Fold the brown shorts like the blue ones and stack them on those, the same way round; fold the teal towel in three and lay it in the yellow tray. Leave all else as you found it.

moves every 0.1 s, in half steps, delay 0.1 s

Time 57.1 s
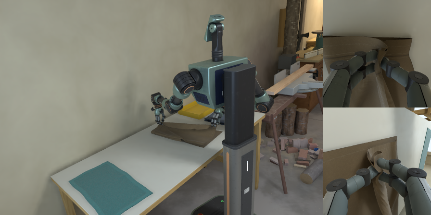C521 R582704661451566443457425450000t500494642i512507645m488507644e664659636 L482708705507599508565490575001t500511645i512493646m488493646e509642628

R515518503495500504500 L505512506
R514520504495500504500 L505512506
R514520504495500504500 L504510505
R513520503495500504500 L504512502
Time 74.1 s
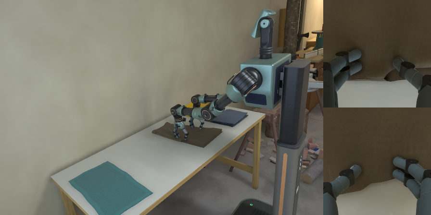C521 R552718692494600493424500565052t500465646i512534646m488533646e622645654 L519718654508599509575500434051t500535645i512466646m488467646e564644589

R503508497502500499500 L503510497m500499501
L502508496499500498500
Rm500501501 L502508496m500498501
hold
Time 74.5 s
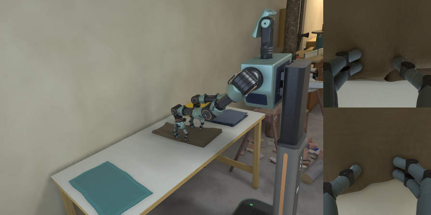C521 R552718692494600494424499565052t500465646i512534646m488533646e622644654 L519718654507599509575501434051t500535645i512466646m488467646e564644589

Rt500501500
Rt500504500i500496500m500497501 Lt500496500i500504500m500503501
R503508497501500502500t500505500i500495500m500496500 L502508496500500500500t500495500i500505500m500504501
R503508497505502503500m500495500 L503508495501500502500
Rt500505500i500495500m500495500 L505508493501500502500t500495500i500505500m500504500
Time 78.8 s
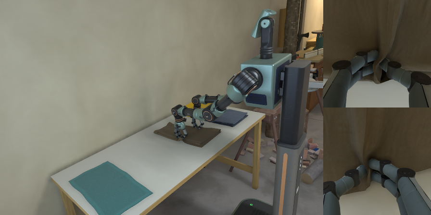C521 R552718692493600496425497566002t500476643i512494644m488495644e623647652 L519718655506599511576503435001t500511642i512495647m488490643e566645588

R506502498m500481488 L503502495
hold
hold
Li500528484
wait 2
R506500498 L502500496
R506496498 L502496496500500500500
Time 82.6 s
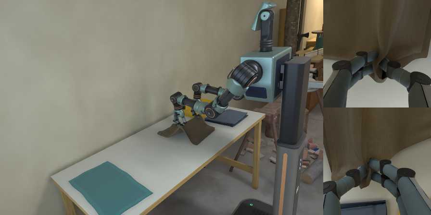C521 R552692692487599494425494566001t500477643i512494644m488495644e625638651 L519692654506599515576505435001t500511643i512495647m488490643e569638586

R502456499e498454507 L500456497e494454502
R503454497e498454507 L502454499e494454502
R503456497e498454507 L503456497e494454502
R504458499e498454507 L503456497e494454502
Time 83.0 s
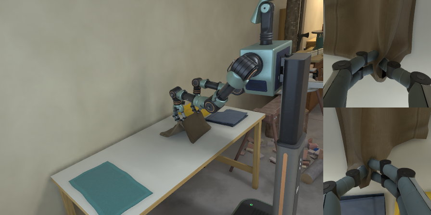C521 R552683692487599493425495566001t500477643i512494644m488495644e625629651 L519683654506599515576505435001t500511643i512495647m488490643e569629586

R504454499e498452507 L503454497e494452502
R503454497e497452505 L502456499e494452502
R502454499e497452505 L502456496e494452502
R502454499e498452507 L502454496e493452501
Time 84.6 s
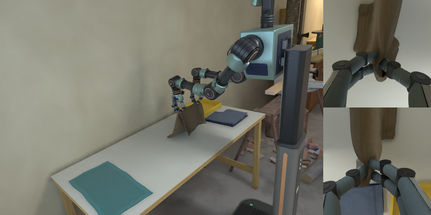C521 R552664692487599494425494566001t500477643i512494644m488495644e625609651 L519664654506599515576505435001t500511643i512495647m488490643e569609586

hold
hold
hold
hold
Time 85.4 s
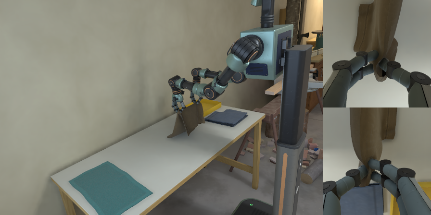C521 R552664692487599494425494566001t500477643i512494644m488495644e625609651 L519664654506599515576505435001t500511643i512495647m488490643e569609586

hold
hold
hold
hold
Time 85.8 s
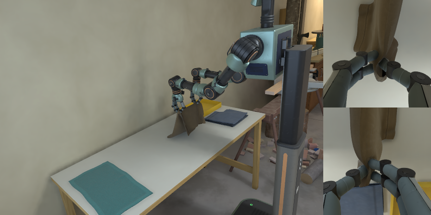C521 R552664692487599494425494566001t500477643i512494644m488495644e625609651 L519664654506599515576505435001t500511643i512495647m488490643e569609586

hold
hold
hold
hold
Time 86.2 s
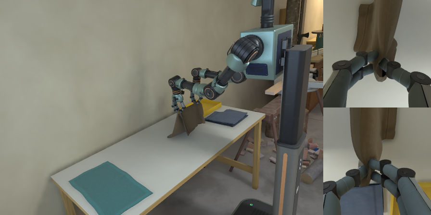C521 R552664692487599494425494566001t500477643i512494644m488495644e625609651 L519664654506599515576505435001t500511643i512495647m488490643e569609586

hold
hold
hold
hold
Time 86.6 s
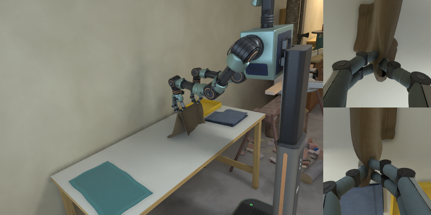C521 R552664692487599494425494566001t500477643i512494644m488495644e625609651 L519664654506599515576505435001t500511643i512495647m488490643e569609586

hold
R502492499498500501500 L502492499
R498486501500500503500 L500486500503500500500
R497478505501500504500 L497478503506500501500
R495472507501500507500 L496474501507498502500
R495466507500502510500 L494468502508498504500
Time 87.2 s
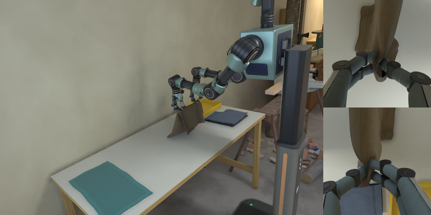C521 R551662693485599493425493566001t500477643i512494644m488495644e625609651 L518662655506598517576507435001t500511643i512495647m488490643e569609586

R495466507500502510500 L494466502510498502500
R492464506502502509500 L494466502510500502500
R491464508502502509500 L493466504508500504500
R491464508500502510500 L494466505507498502500
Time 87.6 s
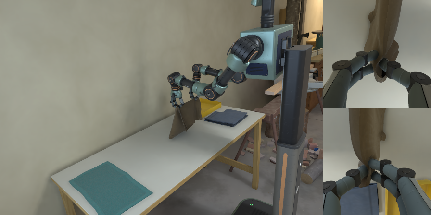C521 R549656695478597495427488567000t500477643i512494644m488495644e626609652 L517656656504597524577513437001t500511643i512494647m488490643e569610585

R494464508500500510500 L494466505508498501500
R494464508500500510500 L494466505510498502500
R494466508500502510500 L493466504508498504500
R494466508502502509500 L495468504508498504500
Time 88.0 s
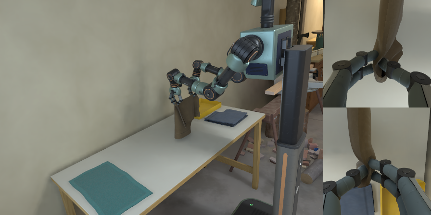C521 R547648697471596495428482568000t500477643i512494644m488495644e626609653 L515649658502595530577518439001t500510643i512494647m488490643e569610584

R495468507502502509500 L495470504510500502500
R495476504 L498478501
R498484501500500503500 L497484500504500502500m500514494
L500490500i500530483
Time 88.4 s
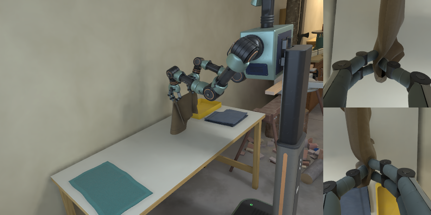C521 R545643699466594497431477568000t500478643i512494644m488495644e626609654 L513643659500594535577522441001t500510642i512494647m488490643e568610584

hold
hold
Lm500514493
Lt500474485
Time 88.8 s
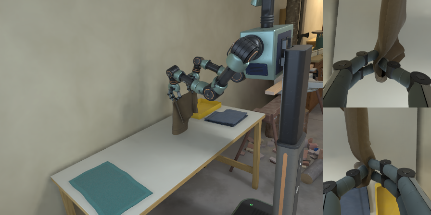C521 R545642699466594496431477568000t500478643i512494644m488495644e626608654 L513643659499593536577523441001t500510643i512494648m488490643e568610584

hold
L505498496
Li500531482
L503496497
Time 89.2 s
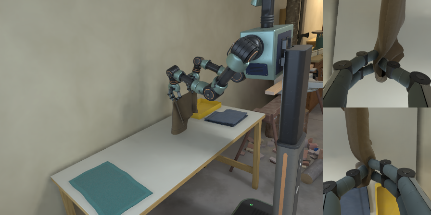C521 R545642699466594496431477568000t500478643i512494644m488495644e626608654 L513643659499593536577523441001t500510643i512494648m488490643e568610584

hold
Lm500515493
hold
hold
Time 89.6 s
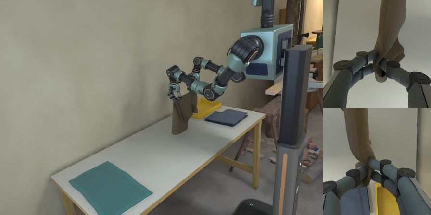C521 R545642699466594496431477568000t500478643i512494644m488495644e626608654 L513643659499593536577523441001t500510643i512495648m488490643e568610584

hold
Lt500473484
hold
hold
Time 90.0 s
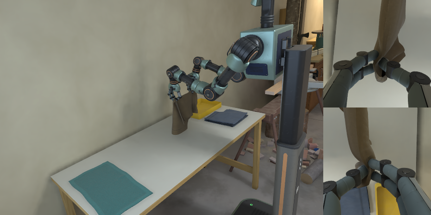C521 R545642699466594496431477568000t500478643i512494644m488495644e626608654 L513643659500593536577523441001t500510643i512495648m488491643e568610584

hold
hold
hold
hold
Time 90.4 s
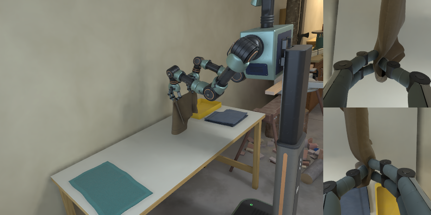C521 R545642699466594496431477568000t500478643i512494644m488495644e626608654 L513643659499593536577523441001t500510643i512494648m488491643e568610584

hold
hold
hold
hold
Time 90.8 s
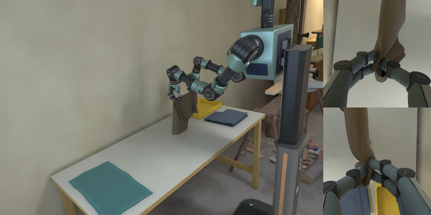C521 R545642699466594496431477568000t500478643i512494644m488495644e626608654 L513643659499593536577523441001t500510643i512494648m488491643e568610584

hold
hold
hold
hold
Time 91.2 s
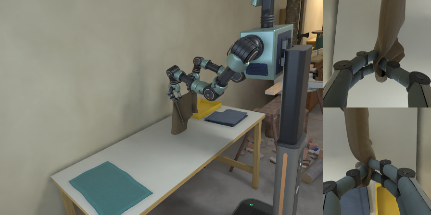C521 R545642699466594496431477568000t500478643i512494644m488495644e626608654 L513643659499593536577523441001t500510643i512494648m488491643e568610584

hold
hold
hold
hold
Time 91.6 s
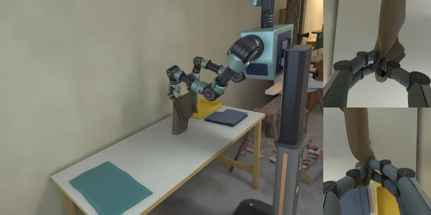C521 R545642699466594496431477568000t500478643i512494644m488495644e626608654 L513643659499593536577523441001t500510643i512494648m488491643e568610584

hold
hold
hold
B499496500
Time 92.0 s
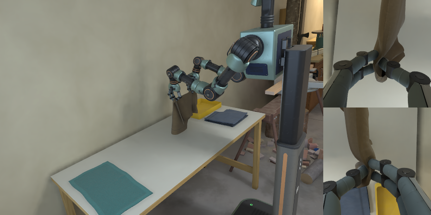C521 R545642699466594496431477568000t500478643i512494644m488495644e626608654 L513643659499593536577523441001t500510643i512494648m488491643e568610584

B498487499
B496477499
B494467499
B491458498
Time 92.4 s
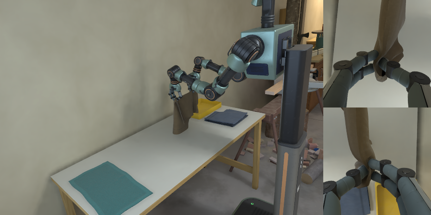C521 R547642701466594497431477568000t500478643i512494644m488495644e630608657 L516643661500593536577523441001t500510643i512494648m488491643e572610587

B490450498
B489444498
B488440497
B487436497
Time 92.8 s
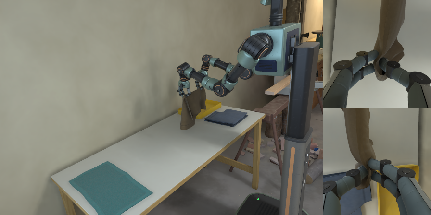C521 R566642716466594497431477569000t500478643i512494644m488495644e647609670 L534642676500593536577523440001t500510643i512494648m488491643e589610601

B487434497
B487432497
B487433497
B488435497
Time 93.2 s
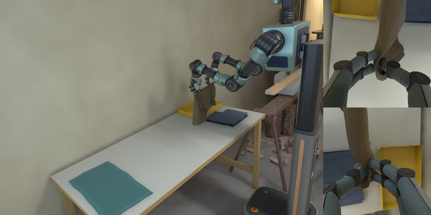C521 R590642734466594497432477569000t500478643i512494644m488495644e671608688 L558643695500593536576523440001t500510643i512494648m488491643e612610619

B488439498
B489444498
B490450498
B492457498
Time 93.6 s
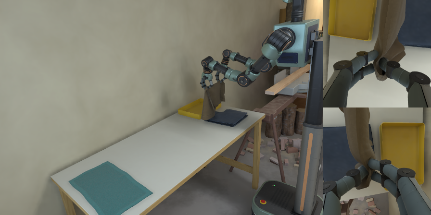C521 R614642752465594497432477570000t500478643i512494644m488495644e693608705 L581642713500593536576523439001t500510643i512494648m488491643e634610636

B493465498
B495474499
B497484499
hold
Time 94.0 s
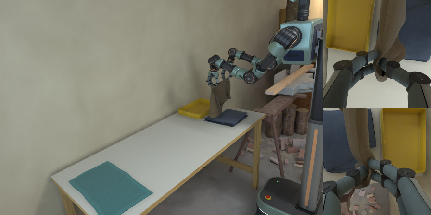C521 R627642762465594497433477570000t500478643i512494644m488495644e707608714 L595642723500593536575523439001t500510643i512494648m488491643e647610646

hold
hold
B500499500
hold
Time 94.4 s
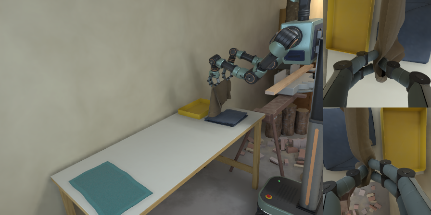C521 R628642762466594497433477570000t500478643i512494644m488495644e708608715 L595643723501593536575523439001t500510643i512494648m488491643e648610647

hold
hold
hold
hold
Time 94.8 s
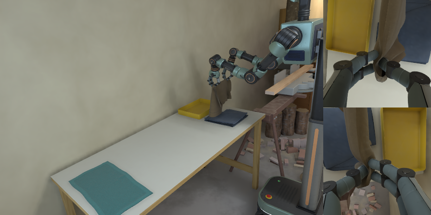C521 R629642763465594497433477570000t500478643i512494644m488495644e708608715 L596642724500593536575523439001t500510643i512494648m488491643e649610647

hold
hold
hold
L504496499
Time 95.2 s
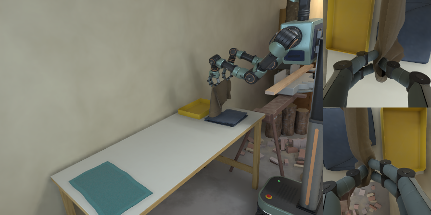C521 R628642763466594497433477570000t500478643i512494644m488495644e708608716 L595643724501593536575523439001t500510643i512494648m488491643e649610647

hold
hold
hold
hold
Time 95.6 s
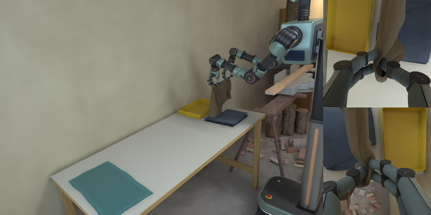C521 R628642763466594497433477570000t500478643i512494644m488495644e708608715 L596642724501593536575523439001t500510643i512494648m488491643e649610647

hold
R502496499 L502496499
R500496500501500502500 L500496500501500502500
R497494503503500503500 L496496501503498503500
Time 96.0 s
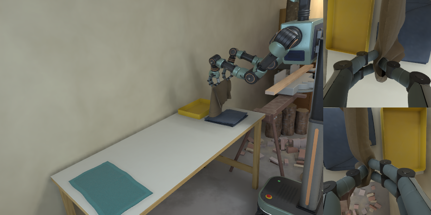C521 R628642763466594497433477570000t500478643i512494644m488495644e708608716 L596643724501593536575523439001t500510643i512494648m488491643e649610647

R494494505504502505500 L494496502504498505500
R491492508504502505500 L490496503502498506500
R489494509507502505500 L488496505504498507500
R483492514508502506500 L485494510506496508500
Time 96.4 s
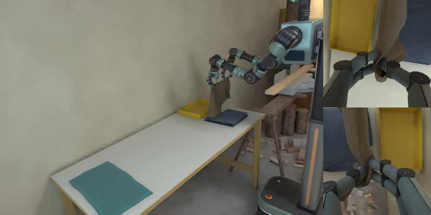C521 R626641764463593500434474570000t500478643i512494644m488495644e708608716 L594642725497593538575527440001t500510643i512494648m488491643e649610647

R482494515509502508500 L482494512508496509500
R478492518510502510500 L477496513506496511500
R478496518510502510500 L477496513507496512500
R478494521510502510500 L476496515507494512500
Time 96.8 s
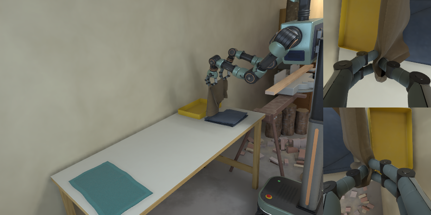C521 R622641768458591506437466569000t500478643i512494644m488496644e707607716 L589642728491590542575534443001t500510643i512494648m488491643e648610648

R478496521510504510500 L477498516507494512500
R477496522510504510500m500480487 L476496518507496512500
R475496523510502510500 L474496519509496511500
R470496527510502510500 L469498523507496512500
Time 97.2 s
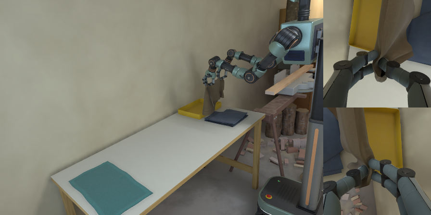C521 R616640773453587514441457568000t500478643i512494644m488496644e706606716 L584642732482587546574543448001t500510643i512494648m488490644e648609648

R467500530512504508500 L465500526507496512500
R469502531512504508500 L465502529507496512500
R470502530512504508500 L466504528507496512500
R476502525513504510500 L472504523506498513500
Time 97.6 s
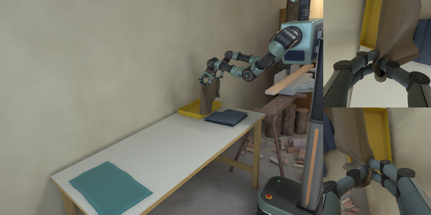C521 R608641779448583521445448565000t500478643i512494644m488496644e703602719 L576643739473582550571552453000t500510643i512494649m488490644e645606650

R484506516510502510500 L482506515506498513500
R495514507508502506500 L491512505506498511500
R504522502 L500522497
R509532495 L505532493
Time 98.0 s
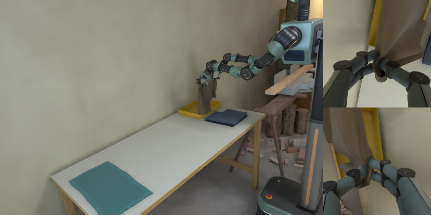C521 R604643784444578528449441562000t500478643i512495644m488496644e702600720 L571645743466578553568559456000t500510643i512494649m488490644e644604651

R511538494 L506540492
R514538491 L510540487
R518534488498500501500 L513536484502500499500
R524530482497500503500 L517530480
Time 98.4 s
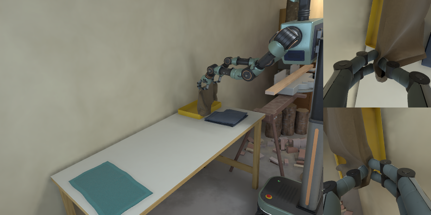C521 R605651783444577529450440562000t500478643i512495644m488496644e703602719 L573653742466577553567560457000t500510643i512494649m488490644e645606650

R527526480 L524528475503500497500
R529526479498500501500 L526526476
R529526479497500503500 L525526474502500499500
R527526480497500503500 L524526475503500497500
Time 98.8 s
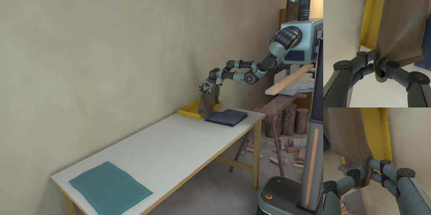C521 R609658779442577528451440563000t500478643i512495644m488496644e708608715 L577660739467577555568560458000t500509643i512494649m488490644e649611646

R527526480495500504500 L524526475505500496500
R526524481497500505500 L522524477505500496500
R524522482497500505500t500526488 L522522477505500496500
R523516484497500503500 L520518481
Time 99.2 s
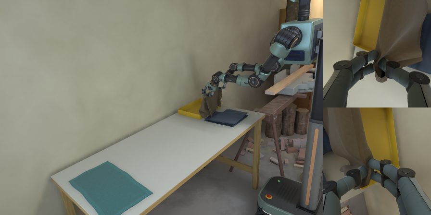C521 R614664775440576525452441565000t500478643i512494644m488496644e713614711 L581666734469576557570559460000t500509643i512494649m488490644e653616641

R521514485497500503500 L517516483503500497500
R517512489497500503500 L513510487
R514508491 L510508487502500499500
R511504494498500501500 L508504491502500499500
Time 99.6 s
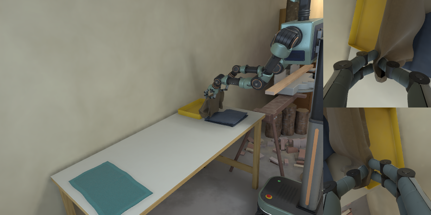C521 R618667772439575524454441566000t500478643i512494644m488496644e717617709 L585669731470575559571559461000t500509643i512494649m488490644e656619638

R508502494 L505502493
hold
hold
hold
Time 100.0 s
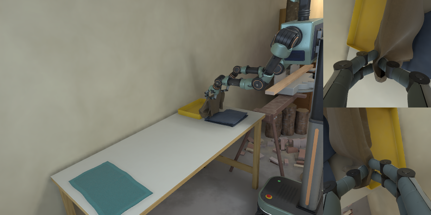C521 R619668771438575523454441567000t500478643i512494644m488496644e718618708 L586670730471575559571559462000t500509643i512494649m488490644e657620637

hold
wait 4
B499500500
B491500500
B477500500
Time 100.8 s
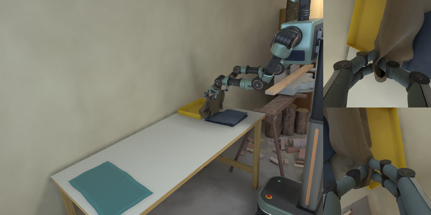C521 R619668771438575523454441567000t500478643i512494644m488496644e718618708 L586670730471575559571559462000t500509643i512494649m488490644e657620637

B462499500
B452499500
B452499500
B460499500
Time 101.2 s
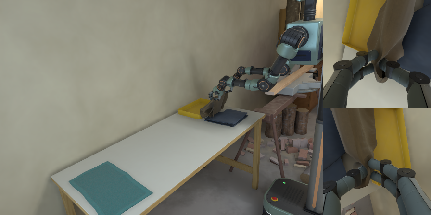C521 R628669762438575523454442567000t500478643i512494644m488496644e729618698 L595671722471575559572558461000t500509643i512494649m488490644e668620627

Lm500516492 B476499500
hold
hold
hold
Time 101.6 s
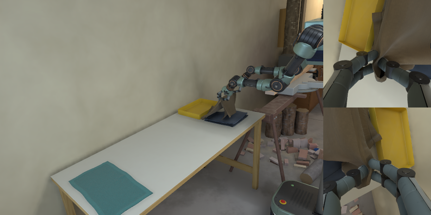C521 R640667752438574524455441566000t500478643i512495644m488496644e737617691 L607669712470574560571559462000t500509643i512494649m488490644e676619620

hold
hold
hold
hold
